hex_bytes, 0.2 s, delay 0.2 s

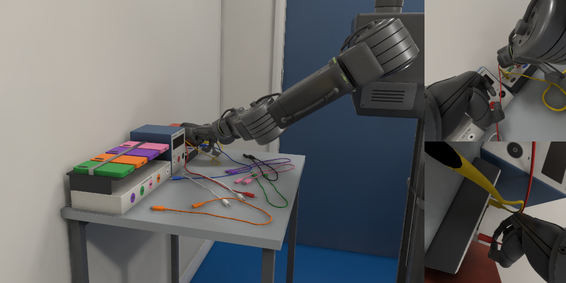R -126 360 1537, -54 26 80, -84 -20 -50, 0, tips 13 30 90, 17 44 92, 6 37 55, -9 35 49, -18 34 44. L -41 360 1359, -35 91 24, 75 42 -51, 6, tips 14 -26 90, 15 -52 91, 5 -36 62, -8 -34 56, -18 -33 50. Base. Camera 1255, 0 24 97, 100 -1 0

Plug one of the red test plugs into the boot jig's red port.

81C7FE80D800800800FF0800800800800800800800800800800800800800800800800800800800800800EBC800800800800800800800800800800800800800800800800800800
